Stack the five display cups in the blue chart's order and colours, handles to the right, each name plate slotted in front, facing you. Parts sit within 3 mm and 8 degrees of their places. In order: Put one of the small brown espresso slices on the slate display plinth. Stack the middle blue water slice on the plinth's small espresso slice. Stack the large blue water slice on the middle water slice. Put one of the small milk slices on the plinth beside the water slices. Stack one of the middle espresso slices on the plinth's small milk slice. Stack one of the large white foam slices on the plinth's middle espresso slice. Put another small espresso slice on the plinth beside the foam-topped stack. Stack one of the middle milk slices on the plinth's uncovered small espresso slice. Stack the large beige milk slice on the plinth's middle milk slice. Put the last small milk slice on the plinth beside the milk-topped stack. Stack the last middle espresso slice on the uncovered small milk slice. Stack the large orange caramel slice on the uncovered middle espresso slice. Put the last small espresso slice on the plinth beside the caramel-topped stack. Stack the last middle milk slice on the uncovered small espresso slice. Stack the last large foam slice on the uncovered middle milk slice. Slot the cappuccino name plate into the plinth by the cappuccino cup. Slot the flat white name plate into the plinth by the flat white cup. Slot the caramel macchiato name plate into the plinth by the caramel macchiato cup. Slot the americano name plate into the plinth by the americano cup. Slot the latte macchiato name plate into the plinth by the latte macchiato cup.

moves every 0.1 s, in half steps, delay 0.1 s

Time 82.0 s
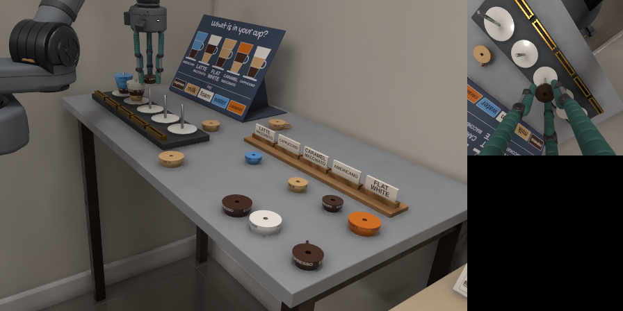C523 R443580576500600500422500438038e423489523

R498514499
R500518500
R500526500
R500534500
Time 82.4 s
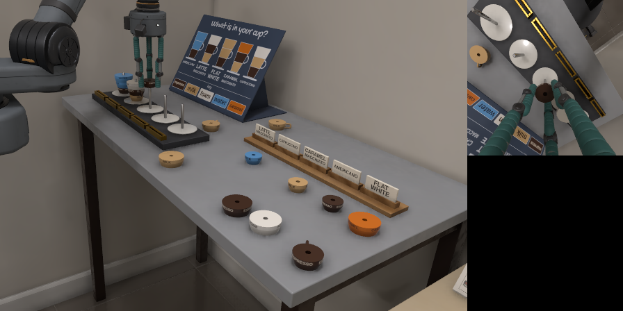C523 R443584576500600500422500438038e423490524

R500544500
R500552500
R500554500
R500548500
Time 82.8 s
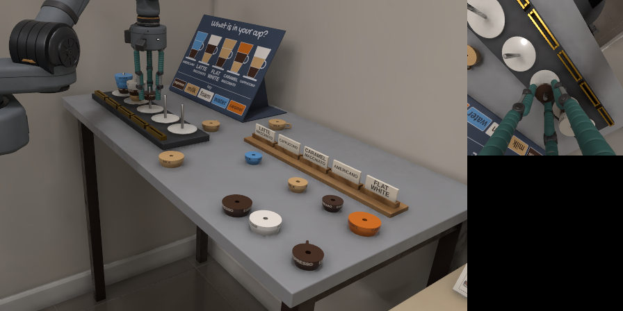C523 R443594576500600500422500438038e425493526

R500532500
R500516500500500500516
hold
hold
